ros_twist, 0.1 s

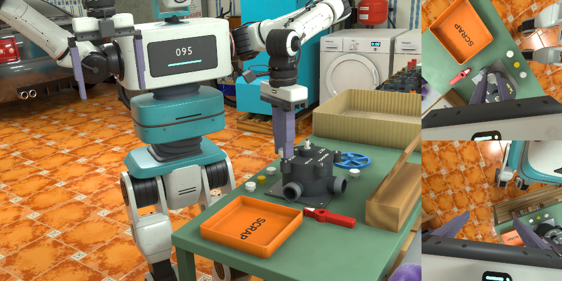R 290 -234 308, 0 0 -100, 0 100 0, 128. L 461 123 128, 0 0 -100, -100 -4 0, 25. Camera 1325 -416 528, -87 35 -34, 40 91 -7

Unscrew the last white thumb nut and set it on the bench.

right_twist: {linear: {x: 0.000, y: 0.000, z: 0.000}, angular: {x: 0.00, y: 0.00, z: 0.00}}
right_gripper: {position: 0.128}
left_twist: {linear: {x: -0.078, y: -0.137, z: -0.026}, angular: {x: -0.01, y: 0.00, z: -0.50}}
left_gripper: {position: 0.000}
